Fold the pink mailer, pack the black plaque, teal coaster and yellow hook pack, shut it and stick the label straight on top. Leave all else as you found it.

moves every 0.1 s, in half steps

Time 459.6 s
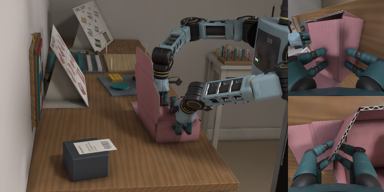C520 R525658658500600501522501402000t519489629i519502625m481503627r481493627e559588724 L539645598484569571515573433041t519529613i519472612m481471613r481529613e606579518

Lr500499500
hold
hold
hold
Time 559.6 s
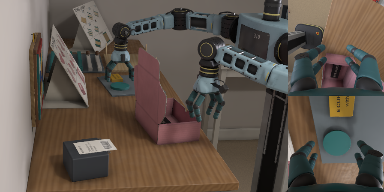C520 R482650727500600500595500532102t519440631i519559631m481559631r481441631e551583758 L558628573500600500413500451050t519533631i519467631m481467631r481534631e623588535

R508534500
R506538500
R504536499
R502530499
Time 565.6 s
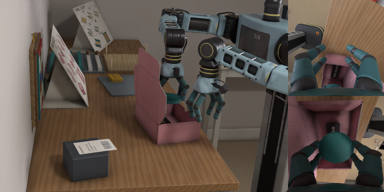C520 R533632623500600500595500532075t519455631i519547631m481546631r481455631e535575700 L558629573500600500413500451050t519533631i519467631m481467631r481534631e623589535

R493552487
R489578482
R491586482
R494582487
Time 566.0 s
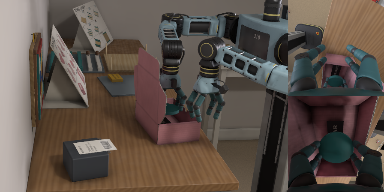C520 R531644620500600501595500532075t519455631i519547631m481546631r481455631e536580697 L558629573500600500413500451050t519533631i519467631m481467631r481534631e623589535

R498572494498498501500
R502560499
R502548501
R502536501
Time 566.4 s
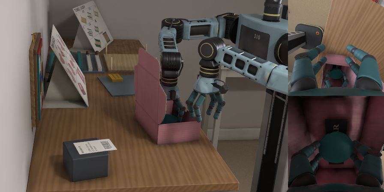C520 R531653620500600500595500533075t519455631i519547631m481546631r481455631e536585695 L558628573500600500413500451050t519533631i519467631m481467631r481534631e623589535

R501524502t499511500i501483500m501484500r501515500
Rt500504500i500494500m500495500r500505500
Rt500499500i500501500m500501500r500499500
Rt500497500i500503500m500503500r500497500
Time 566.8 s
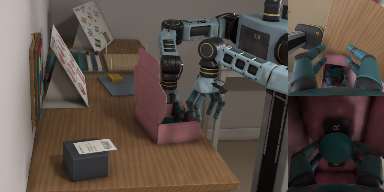C520 R531656620500600500595500533078t519454631i519548631m481547631r481453631e537586695 L558629573500600500413500451050t519533631i519467631m481467631r481534631e623589535

Rt500495500i500505500m500505500r500495500
Rt500489500i500509500m500509500r500490500
Rt500491500i500507500r500492500
Rt500495500i500503500m500504500r500495500
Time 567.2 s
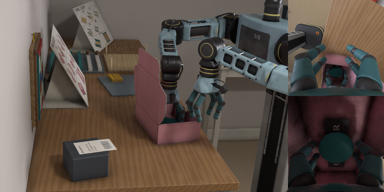C520 R531656620500600500595500533095t519444631i519556631m481555631r481445632e537586695 L558629573500600500413500451050t519533631i519467631m481467631r481534631e623589535

hold
hold
R501470502
R501442504
R502418508
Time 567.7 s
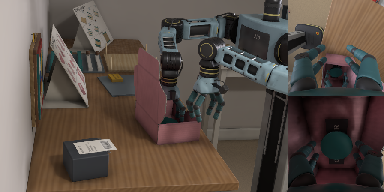C520 R531651620500600500595500533094t519444631i519555631m481555631r481445632e536585695 L558629573500600500413500451050t519533631i519467631m481467631r481534631e623589535

R502412516
R501418527
R498428540t500506501i500495500m500495500r500505500
R493442560m500490500r500510500
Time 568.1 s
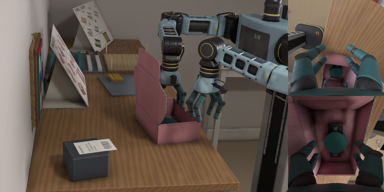C520 R530639624499600500595501533090t519447631i519553631m481553631r481447632e535579699 L558629573500600500413500451050t519533631i519467631m481467631r481534631e623589535

R487454582t500506500i500495500m500496500
R477462616t500504500i500495500m500496500r500503500
R470468645t500504500i500495500m500497500r500503500
R462474669t500501500i500497500e516484655
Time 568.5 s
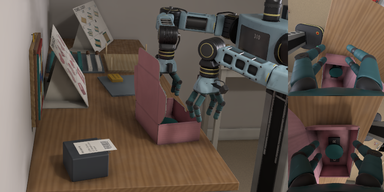C520 R527632641499600499595501533079t519452631i519548631m481548631r481453632e534576715 L558629573500600500413500451050t519533631i519467631m481467631r481534631e623589535

R458478685t500505500i500491501m500490500r500510500
R453484690t500502500i500496500m500497500r500502500
R451488689t500508500i500488500m500489500r500510500
R447494682t500499500i500502500m500503500r500496500
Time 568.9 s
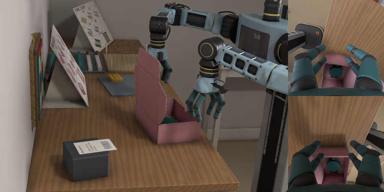C520 R519630670499600499595501533066t519457631i519540631m481540631r481460632e540575741 L558628573500600500413500451050t519533631i519467631m481467631r481534631e623588535

R441498675i500504500
R434500673
R426500673r500497499
R419502672
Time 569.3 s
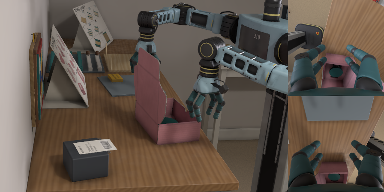C520 R508630696500600499595500533075t519454631i519545631m481545631r481455631e551577758 L558628573500600500413500451050t519533631i519467631m481467631r481534631e623589535

R414502674e545502544
R413504670
R413504664
R417504654
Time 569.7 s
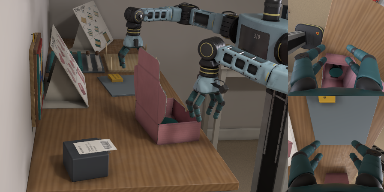C520 R494630722501600499595500533075t519454631i519546631m481545631r481455631e558578764 L558628573500600500413500451050t519533631i519467631m481467631r481534631e623588535

R422504643
R430504626
R440508611
R450522594
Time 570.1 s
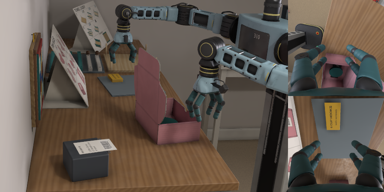C520 R483631742501600499595500533075t519454631i519546631m481545631r481455631e557578763 L558628573500600500413500451050t519533631i519467631m481467631r481534631e623588535

R460538583
R467562571
R471580562
R476586552
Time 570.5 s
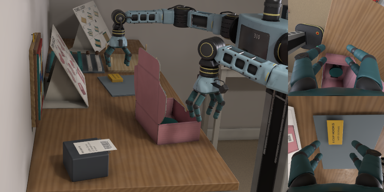C520 R477641752501600499595499533075t519454631i519546631m481545631r481455631e554580760 L558628573500600500413500451050t519533631i519467631m481467631r481534631e623588535

R480578542
R489554528
hold
hold
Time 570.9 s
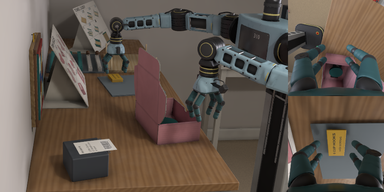C520 R475649757500600500595500533075t519454631i519546631m481545631r481455631e551584758 L558628573500600500413500451050t519533631i519467631m481467631r481534631e623588535

hold
R502500501
hold
hold
R502510501
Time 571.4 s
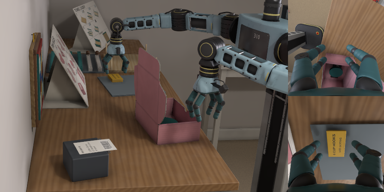C520 R475649757500600500595500533075t519454631i519546631m481545631r481455631e551584758 L558628573500600500413500451050t519533631i519467631m481467631r481534631e623588535

R505520503
R505532503
R504538501
R502536499
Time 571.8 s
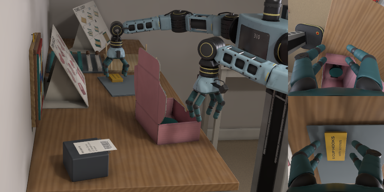C520 R475654758500600500595500533075t519454631i519546631m481545631r481455631e551585757 L558628573500600500413500451050t519533631i519467631m481467631r481534631e623588535

R502530499
R502520499
hold
hold
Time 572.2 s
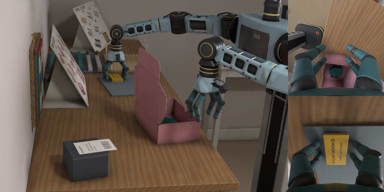C520 R475658758500600500595500533075t519454631i519546631m481545631r481455631e550587756 L558628573500600500413500451050t519533631i519467631m481467631r481534631e623588535

Rt500505500i500495500m500495500r500506500
Rt500511500i500489500m500489500r500512500
Rt500511500m500489500r500513500
Rt500511500i500489500m500489500r500512500
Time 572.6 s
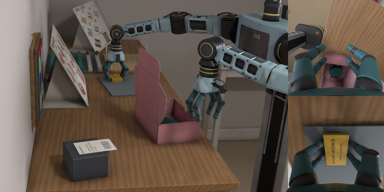C520 R475658758500600500595500533057t519464631i519537632m481536631r481465631e550587756 L558628573500600500413500451050t519533631i519467631m481467631r481534631e623588535

Rt500512500i500488500m500488500r500511500
Rt500502499i500496499m500496499r500504499
Rt500505499i500489498m500488498r500511498
Rt500510497i500481495m500481495r500518495
Rt500512497i500480495m500479495r500520495
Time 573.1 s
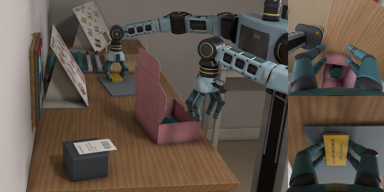C520 R475658758500600500595500533049t519468631i519533631m481533631r481468631e550587756 L558628573500600500413500451050t519533631i519467631m481467631r481534631e623588535

Ri500481496m500481496
Rm500481496
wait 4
R505496497
hold
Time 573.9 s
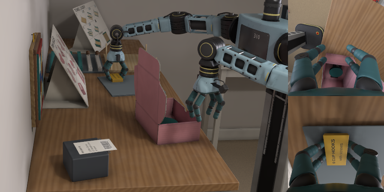C520 R475658758500600500595500533049t519468630i519533631m481533631r481468631e550587756 L558628573500600500413500451050t519533631i519467631m481467631r481534631e623588535

hold
hold
hold
R502474499
R503448497
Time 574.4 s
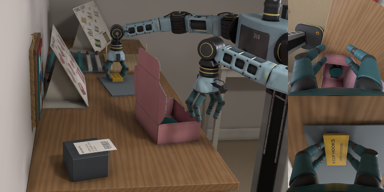C520 R475656757500600500595500533049t519468630i519533631m481533631r481468631e551586757 L558628573500600500413500451050t519533631i519467631m481467631r481534631e623588535

R505422495e505466511
R508408492e509464512
R511404489
R517408479
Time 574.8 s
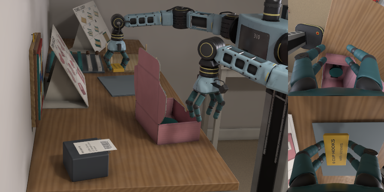C520 R476643756499600500595500533049t519468630i519533631m481533631r481468631e552581759 L558628573500600500413500451050t519533631i519467631m481467631r481534631e623588535

R529420461
R541432435
R557444404
R570452374
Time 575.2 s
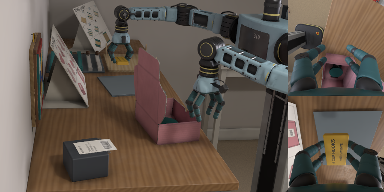C520 R482632746499600500595501533049t519468630i519533631m481533631r481468631e557578763 L558628573500600500413500451050t519533631i519467631m481467631r481534631e623588535

R581462352
R585472343
R585484343
R584492347
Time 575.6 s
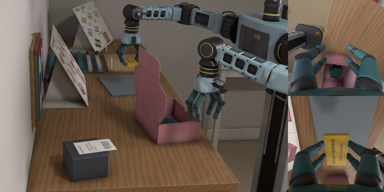C520 R494628722499600501595501533049t519468630i519533631m481533631r481468631e559578765 L558628573500600500413500451050t519533631i519467631m481467631r481534631e622588535

R584498349e472490474
R586498349
R586500347
R585500345
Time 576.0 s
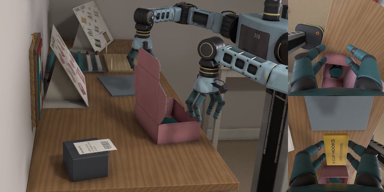C520 R507628699499600501595501532049t519468630i519533631m481533631r481468631e554577761 L558628573500600500413500451050t519533631i519467631m481467631r481534631e623588535

R578500343
R573502340e435486410
R569504331
R567506323
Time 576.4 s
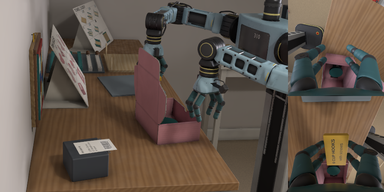C520 R518628674499600501595500532049t519468630i519533631m481533631r481468631e544575748 L558628573500600500413500451050t519533631i519467631m481467631r481534631e623588535

R565508315
R563512309
R559514310
R557516317
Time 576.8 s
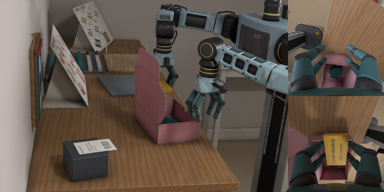C520 R526630645500600501595500532049t519468630i519533631m481533631r481468631e535574723 L558629573500600500413500451050t519533631i519467631m481467631r481534631e623588535

R551514340
R543512366
R530508411
R518504452
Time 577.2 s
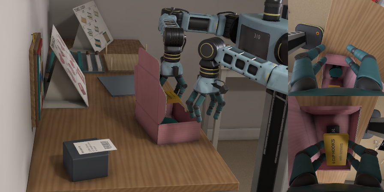C520 R532632625500600501595500533049t519468630i519533631m481533631r481468631e535575702 L558629573500600500413500451050t519533631i519467631m481467631r481534631e623588535

hold
hold
hold
hold
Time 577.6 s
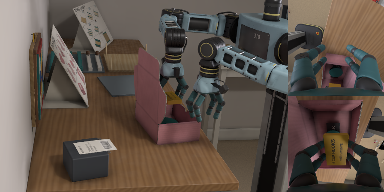C520 R533632623500600500595500533049t519468630i519533631m481533631r481468631e535575700 L558628573500600500413500451050t519533631i519467631m481467631r481534631e623588535

hold
hold
R501500504
R500500506
hold
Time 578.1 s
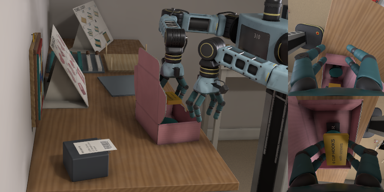C520 R533632623500600500595500533049t519468630i519533631m481533631r481468631e535575700 L558629573500600500413500451050t519533631i519467631m481467631r481534631e623588535

hold
hold
hold
R497524495
R493548487
